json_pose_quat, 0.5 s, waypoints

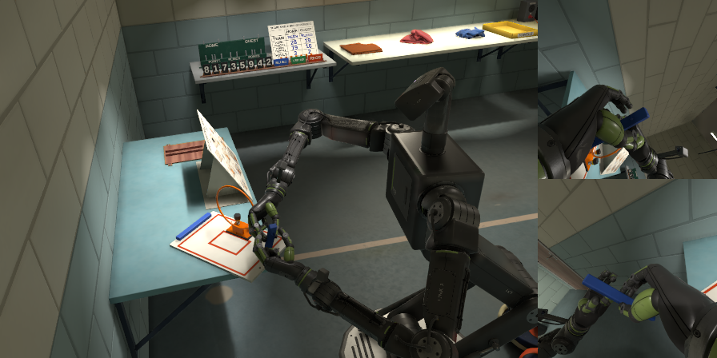R 493 61 919, -20 86 -46, 98 22 -3, 15, tips 14 30 124, 23 60 126, 6 60 125, -10 42 56, -22 42 51. L 487 100 952, 16 -86 49, -98 -18 2, 41, tips 15 -18 124, 24 -75 125, 7 -73 125, -10 -40 59, -21 -39 54. Base. Camera 503 1108 1724, -2 -86 -51, -100 6 -6
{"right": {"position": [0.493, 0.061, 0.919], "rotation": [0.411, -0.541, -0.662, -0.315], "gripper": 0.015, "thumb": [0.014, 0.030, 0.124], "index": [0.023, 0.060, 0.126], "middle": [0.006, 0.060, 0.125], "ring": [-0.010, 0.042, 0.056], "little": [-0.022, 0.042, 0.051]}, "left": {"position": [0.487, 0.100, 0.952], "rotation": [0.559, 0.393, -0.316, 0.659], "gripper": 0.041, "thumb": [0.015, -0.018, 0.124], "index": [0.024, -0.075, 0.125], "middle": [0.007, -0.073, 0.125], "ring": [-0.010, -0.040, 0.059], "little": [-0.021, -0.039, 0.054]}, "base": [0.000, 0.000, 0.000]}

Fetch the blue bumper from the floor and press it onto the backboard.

{"right": {"position": [0.494, 0.061, 0.919], "gripper": 0.001, "thumb": [0.018, 0.054, 0.115], "index": [0.021, 0.045, 0.121], "middle": [0.005, 0.050, 0.120]}, "left": {"position": [0.485, 0.108, 0.946], "gripper": 0.038, "thumb": [0.015, -0.020, 0.124], "index": [0.024, -0.074, 0.125], "middle": [0.007, -0.074, 0.125], "ring": [-0.010, -0.041, 0.064], "little": [-0.021, -0.039, 0.059]}}
